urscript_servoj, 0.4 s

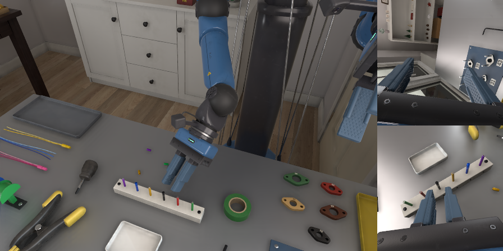R joints -14 -9 86 -45 -47 -111, 505 -232 52, 66 -37 -65, -52 -85 -4, 20. L joints -20 8 122 0 -75 94, 584 32 358, 77 -28 -58, -56 14 -82, 94. Torso joints 800. Camera 854 -123 557, -73 -15 -67, -21 98 0
servoj([-0.2360, -0.1491, 1.5067, -0.7886, -0.8216, -1.9457]) # right
rq_move(199) # right
servoj([-0.3497, 0.1421, 2.1301, -0.0015, -1.3165, 1.6357]) # left
rq_move(0) # left
set_torso([0.800])

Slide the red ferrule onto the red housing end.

servoj([-0.1409, -0.1210, 1.6136, -0.4000, -1.0170, -2.1701]) # right
